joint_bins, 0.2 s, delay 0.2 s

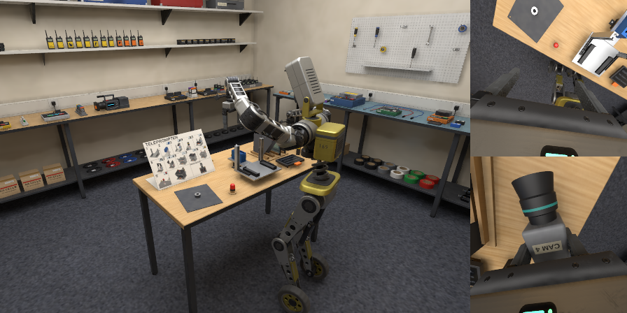R joints 88 67 -117 47 -70 69 -36, 424 -612 65, -1 0 -100, 23 -97 -1, 58. L joints 154 57 -121 101 -54 109 -139, 351 299 437, 0 0 -100, 0 -100 0, 110. Torso joints 432. Base. Camera -478 1480 874, 52 -76 -39, -82 -57 -1

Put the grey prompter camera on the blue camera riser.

158 131 124 133 119 152 131 111 128 128 128 128 128 128 128 255 128 128 128 128
